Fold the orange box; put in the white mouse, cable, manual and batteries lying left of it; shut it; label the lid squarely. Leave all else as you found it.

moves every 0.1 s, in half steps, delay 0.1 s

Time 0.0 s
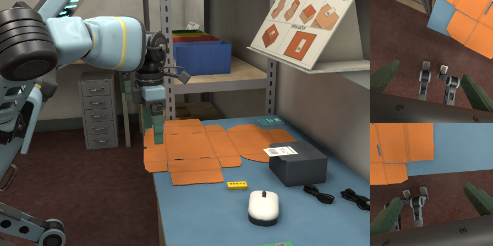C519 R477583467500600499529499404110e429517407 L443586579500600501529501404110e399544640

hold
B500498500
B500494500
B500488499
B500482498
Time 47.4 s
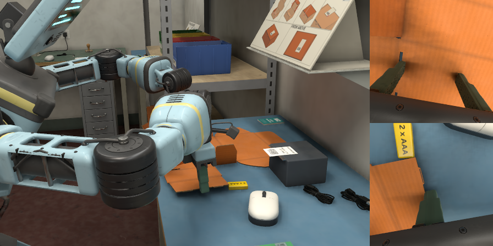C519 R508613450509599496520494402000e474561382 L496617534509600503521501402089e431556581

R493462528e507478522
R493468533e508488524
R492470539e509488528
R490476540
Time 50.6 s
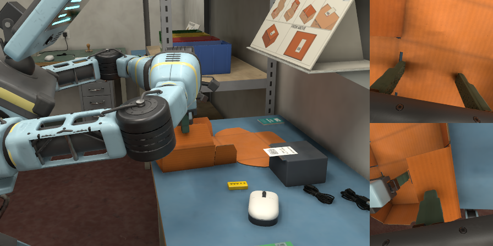C519 R497593497503596527520526405000e479556409 L496617534509600503521501402089e431556581

R522466413481512502500
R521470416479522506510
R522476443480528507509
R524476469484532505519
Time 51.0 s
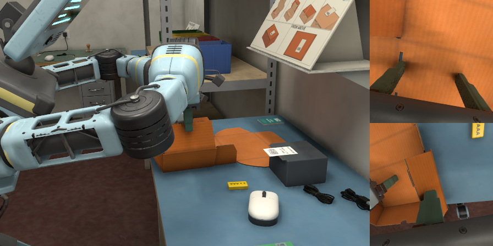C519 R501586480502599513508513401006e478551403 L496617534509600503521501402089e431556581

R523478490488532504500
R523478500490532503518
R522480503490532503500e496474531
R520480503490532503500e493466530
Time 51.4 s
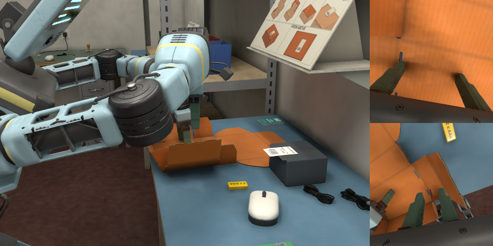C519 R506581478501600504484504401030e477546409 L496617534509600503521501402089e431556581

R512488503494520502500e493474518
Re498490507
R503502500
R502502499500500500500
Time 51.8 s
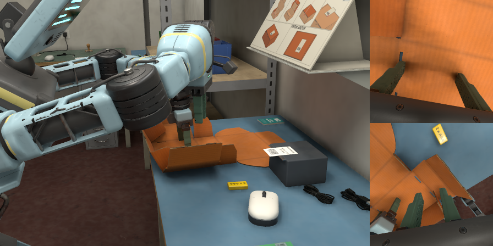C519 R508579478500600500472500404030e476542411 L496617534509600503521501402089e431556581

R504502502500504500518
R515506513504522495500
R527510525506544491530
R530512530507554490500
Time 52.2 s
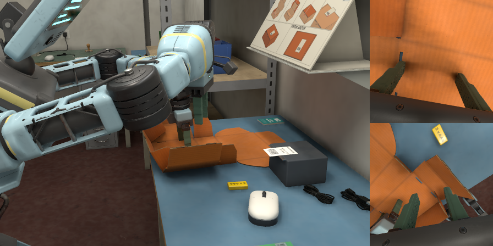C519 R510579480503600502462503408055e477542413 L496617534509600503521501402089e431556581

R530512530510554490523
R532512529509554488500
R533512527509554488518 L500514500
R532522526508554491500 L500520500
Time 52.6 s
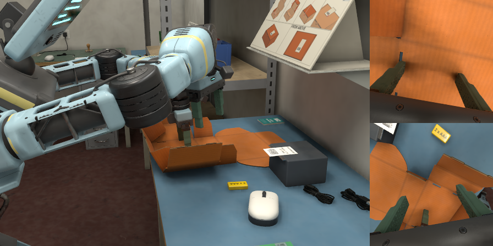C519 R516582486512599504428512431092e477543417 L496617534509600503521501402089e431556581

R533538523509556496510 L500528500
R533558517509556498500
R531574514510552503500
R522590509504536512500
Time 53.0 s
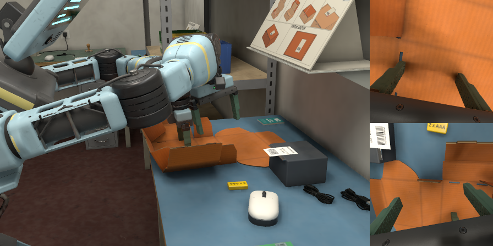C519 R523591490517598503407517467109e478548422 L496617534509600503521501402089e431556581

R509596506499518521500
R500578503495506524500
R496556501495500524500
R490528500
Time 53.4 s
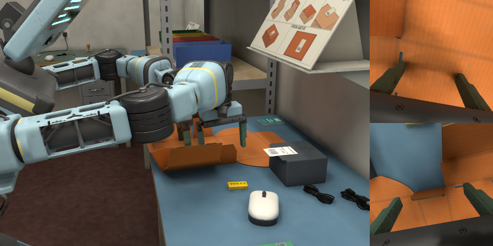C519 R524609491503600500402503480109e478558429 L496617534509600503521501402089e432556581

R483508498499500506500
R482486496500500503500
R480474497
R476470498498500504500
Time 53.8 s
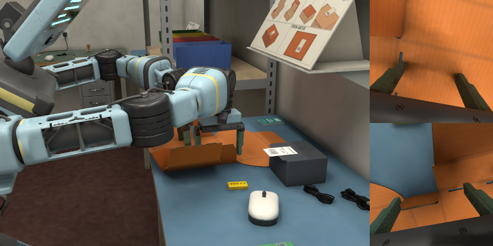C519 R520609490498600500402498479109e478557427 L496617534509600503521501402089e432556581

R471472495
R467476493498498507500
R461480492497498510500
R458482492497500515500
